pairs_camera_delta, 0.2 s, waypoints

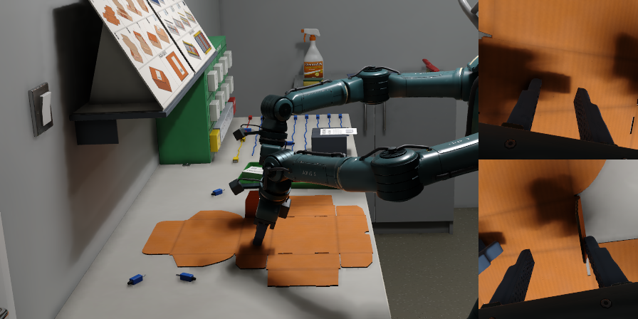R 63 81 1850, -13 98 13, 7 -12 99, 59. L 47 169 1736, -21 75 63, 18 -60 78, 39. Base. Camera 667, -6 -96 -28

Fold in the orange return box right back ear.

R: position x=-6 y=+15 z=-20 rotation rx=-4.9 ry=-2.1 rz=+4.5 grip=-19 | L: position x=+1 y=+9 z=+3 rotation rx=+0.2 ry=+0.2 rz=-0.5 grip=+1 | base forward=+0 left=+0 turn_left=+0.0
